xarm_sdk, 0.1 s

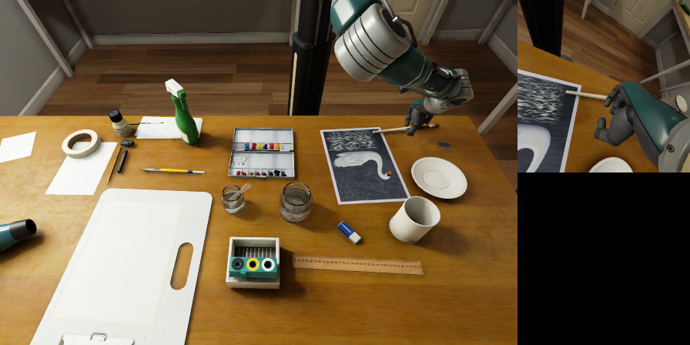R 368 43 52, 9 -17 -98, -67 72 -18, 13, tips 17 27 106, 18 67 107, 6 44 74, -10 41 66, -21 39 59. Base. Camera 697 -656 685, -53 27 -80, 48 87 -3
arm.set_servo_cartesian([368.3, 42.8, 51.9, -169.4, -2.8, -137.4])
arm.set_gripper_position(114)
arm.move_thumb(17.0, 27.3, 106.2)
arm.move_index(17.6, 66.7, 107.4)
arm.move_middle(5.9, 43.7, 73.9)
arm.move_ring(-10.1, 40.6, 65.9)
arm.move_little(-21.0, 39.3, 59.3)
base.move(0.0, 0.0, 0.0)

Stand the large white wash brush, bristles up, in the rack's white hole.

arm.set_servo_cartesian([357.7, 80.4, 44.3, -173.1, -2.4, -128.2])
arm.set_gripper_position(116)
arm.move_thumb(17.1, 27.4, 105.8)
arm.move_index(17.5, 67.0, 107.3)
arm.move_middle(5.9, 43.8, 73.9)
arm.move_ring(-10.3, 39.8, 65.7)
arm.move_little(-21.5, 39.1, 58.9)
base.move(0.0, -0.1, 0.0)
